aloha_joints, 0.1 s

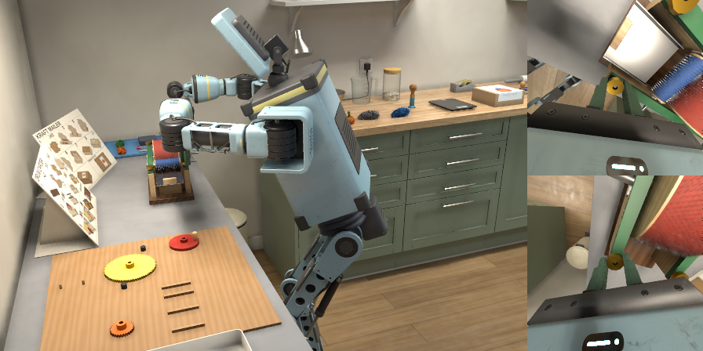R joints 115 44 -91 66 -89 90 -124, 613 -374 971, 0 0 -100, 57 82 0, 27. L joints 113 -2 -87 76 -92 92 124, 481 -83 971, 0 0 -100, 72 -70 0, 27. Torso joints 434. Base. Camera -216 1682 1620, 20 -91 -36, -98 -21 -4
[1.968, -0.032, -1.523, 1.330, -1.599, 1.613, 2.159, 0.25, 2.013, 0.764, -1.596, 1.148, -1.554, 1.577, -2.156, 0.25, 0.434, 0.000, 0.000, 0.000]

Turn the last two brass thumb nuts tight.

[1.971, -0.033, -1.527, 1.331, -1.598, 1.611, 1.699, 0.16, 2.008, 0.762, -1.587, 1.145, -1.558, 1.583, -1.697, 0.16, 0.434, 0.000, 0.000, 0.000]
